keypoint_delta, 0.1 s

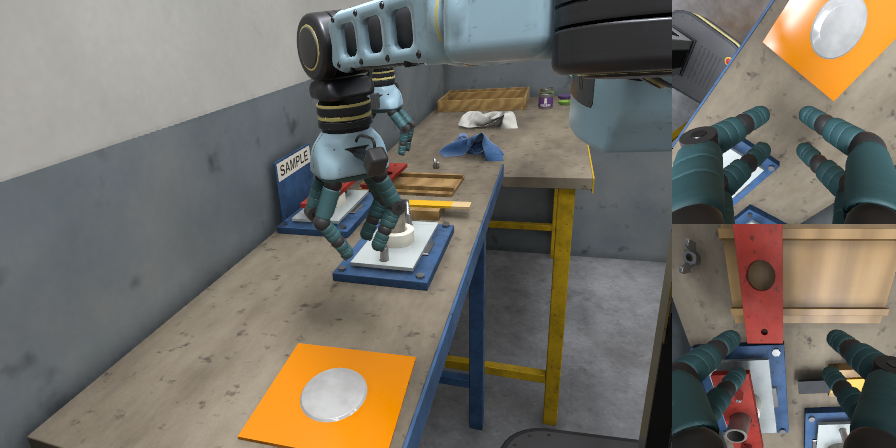R 82 269 1104, 0 100 0, 91 0 -41, 71, tips 19 -44 131, 19 44 131, -19 43 131, -19 -44 131. L 1 244 560, 1 100 0, -95 1 -32, 23, tips 19 20 131, 19 -20 131, -19 -20 131, -19 20 131. Base. Camera 378, -4 37 93, 100 10 0

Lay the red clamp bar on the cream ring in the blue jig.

R502512556496499505504499500t500500500i500500500m500500500r500500500 L500500500496500499505500502t500500501i500500500m500500500r500500500
